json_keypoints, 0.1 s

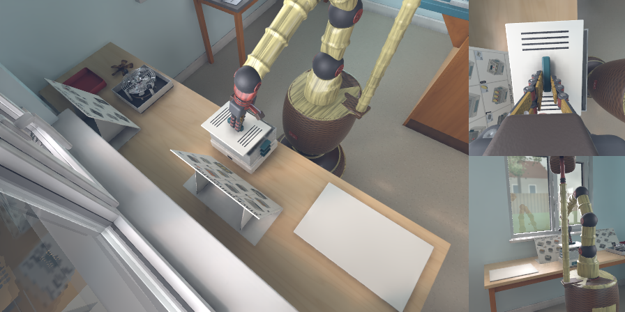R 510 -48 960, 6 -24 -97, -99 -14 -3, 17. Base. Camera 851 485 1780, -25 -45 -86, -76 64 -11
{"arm": {"points": [502.1, -18.3, 1075.7, 528.1, -44.9, 960.1, 491.1, -50.1, 959.0]}, "base": [0.0, 0.0, 0.000]}

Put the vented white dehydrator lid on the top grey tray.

{"arm": {"points": [498.5, -19.9, 1073.1, 516.2, -47.9, 957.3, 496.2, -50.7, 956.7]}}
